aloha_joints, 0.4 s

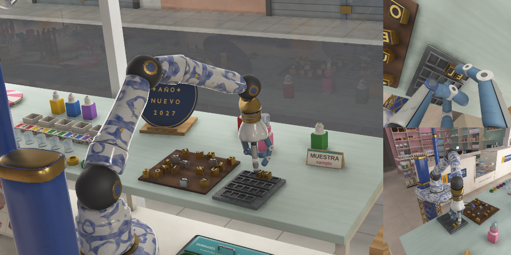R joints -3 48 -45 81 34 63 53, 555 -232 57, 2 -4 -100, -18 -98 3, 38, tips 0 28 103, 23 13 146, -23 13 147. Torso joints 528. Base. Camera -1085 -830 938, 83 41 -39, 41 -91 -9
[-0.053, 0.831, -0.785, 1.422, 0.598, 1.102, 0.931, 0.27, 0.000, 0.028, 0.103, 0.023, 0.013, 0.146, -0.023, 0.013, 0.147, 0.528, 0.000, 0.000, 0.000]

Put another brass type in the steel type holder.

[-0.268, 0.730, -0.825, 1.586, 0.572, 1.060, 0.988, 0.27, 0.000, 0.028, 0.102, 0.023, 0.013, 0.146, -0.023, 0.014, 0.147, 0.528, 0.000, 0.000, 0.000]
